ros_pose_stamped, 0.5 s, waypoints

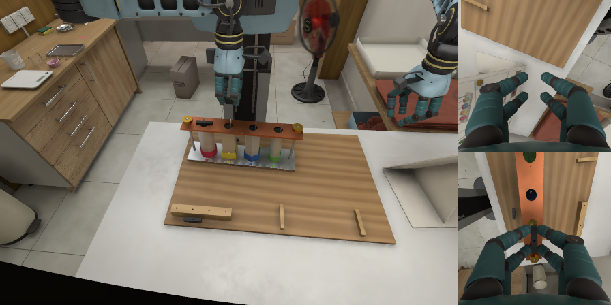R 332 5 245, 7 -2 -100, 100 -1 7, 7, tips 19 -12 130, 19 11 130, -19 12 130, -19 -12 131. L 298 450 201, 0 0 -100, -91 -42 0, 19, tips 19 18 131, 19 -18 131, -19 -18 131, -19 18 131. Base. Camera 816 97 608, -63 -14 -76, -16 99 -4
right_pose: {position: {x: 0.3315, y: 0.0054, z: 0.2453}, orientation: {x: 0.712, y: 0.701, z: 0.019, w: 0.033}}
right_gripper: {position: 0.0068}
right_thumb: {thumb_x: 0.0188, thumb_y: -0.0124, thumb_z: 0.1305}
right_index: {index_x: 0.0186, index_y: 0.0107, index_z: 0.1304}
right_middle: {middle_x: -0.0186, middle_y: 0.0116, middle_z: 0.1304}
right_ring: {ring_x: -0.0186, ring_y: -0.0117, ring_z: 0.1306}
left_pose: {position: {x: 0.2984, y: 0.4495, z: 0.2006}, orientation: {x: 0.842, y: -0.540, z: 0.000, w: 0.002}}
left_gripper: {position: 0.0190}
left_thumb: {thumb_x: 0.0187, thumb_y: 0.0175, thumb_z: 0.1309}
left_index: {index_x: 0.0186, index_y: -0.0177, index_z: 0.1311}
left_middle: {middle_x: -0.0186, middle_y: -0.0180, middle_z: 0.1313}
left_ring: {ring_x: -0.0186, ring_y: 0.0178, ring_z: 0.1314}
base: {forward: 0.0000, left: 0.0000, turn_left: 0.000}

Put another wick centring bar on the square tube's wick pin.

right_pose: {position: {x: 0.3309, y: 0.0050, z: 0.1893}, orientation: {x: 0.712, y: 0.701, z: 0.025, w: 0.030}}
right_gripper: {position: 0.0000}
right_thumb: {thumb_x: 0.0189, thumb_y: -0.0102, thumb_z: 0.1296}
right_index: {index_x: 0.0186, index_y: 0.0068, index_z: 0.1286}
right_middle: {middle_x: -0.0186, middle_y: 0.0086, middle_z: 0.1293}
right_ring: {ring_x: -0.0186, ring_y: -0.0083, ring_z: 0.1295}
left_pose: {position: {x: 0.2984, y: 0.4496, z: 0.2006}, orientation: {x: 0.842, y: -0.540, z: 0.000, w: 0.002}}
left_gripper: {position: 0.0189}
left_index: {index_x: 0.0186, index_y: -0.0185, index_z: 0.1311}
left_middle: {middle_x: -0.0186, middle_y: -0.0185, middle_z: 0.1312}
left_ring: {ring_x: -0.0186, ring_y: 0.0179, ring_z: 0.1313}
base: {forward: -0.0001, left: 0.0001, turn_left: 0.000}
